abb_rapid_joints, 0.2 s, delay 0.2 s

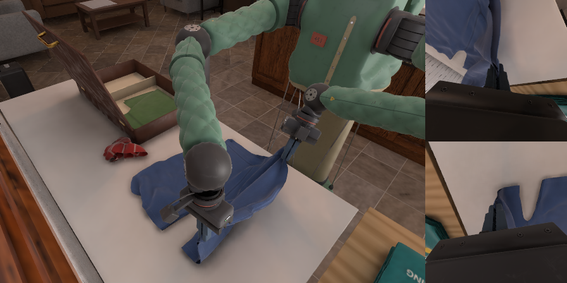R joints 89 3 -92 60 87 -82 51, 948 172 184, 9 5 -99, 10 -99 -4, 3. L joints 99 46 -118 144 45 -79 -42, 554 137 138, 51 0 -86, -45 85 -27, 3. Torso joints 685. Base. Camera 1146 394 736, -52 -53 -67, -72 69 1
T_ROB_R: MoveAbsJ [88.7,3.4,-91.9,60.0,86.9,-82.0,51.4], vmax, fine, tool0;
T_ROB_R: g_MoveTo 3.3;
T_ROB_L: MoveAbsJ [99.3,45.7,-117.9,143.5,45.1,-79.2,-42.4], vmax, fine, tool0;
T_ROB_L: g_MoveTo 3.1;
Set_torso [685.4];
Set_base [0.0,0.0,0.0];

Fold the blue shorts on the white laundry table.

T_ROB_R: MoveAbsJ [89.9,9.8,-91.0,65.7,88.0,-84.4,58.2], vmax, fine, tool0;
T_ROB_R: g_MoveTo 1.8;
T_ROB_L: MoveAbsJ [103.2,38.4,-117.7,141.6,52.4,-77.9,-54.7], vmax, fine, tool0;
T_ROB_L: g_MoveTo 0.0;
